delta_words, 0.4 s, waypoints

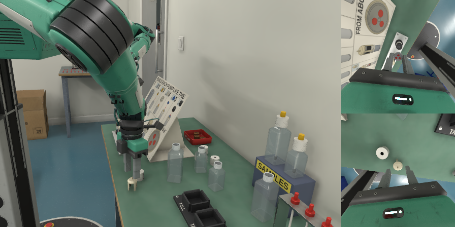R -108 434 722, -1 100 -1, 62 0 -78, 42. L -171 332 996, -1 100 -1, -84 -1 -54, 26. Base. Camera 1280, 1 31 95, 100 -3 0

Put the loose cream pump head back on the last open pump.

R right 0 L left 5 down 51 near 1 tipaway 0 close 1 B500500500
